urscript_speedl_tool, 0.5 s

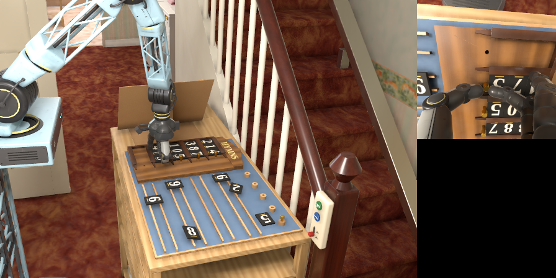R -150 889 1542, -1 100 5, -30 -5 95, 9, tips 0 -18 158, 30 97 176, 0 14 160, -30 98 176. Camera 936, 1 46 89, 100 -3 0

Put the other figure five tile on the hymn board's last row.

speedl(in_tool([0.000, 0.000, 0.000, 0.00, 0.00, 0.00]), a=5)
rq_move(225)
set_thumb([0.000, -0.003, 0.000])
set_index([0.000, 0.050, -0.034])
set_middle([0.000, 0.007, 0.000])
set_ring([0.000, 0.050, -0.033])
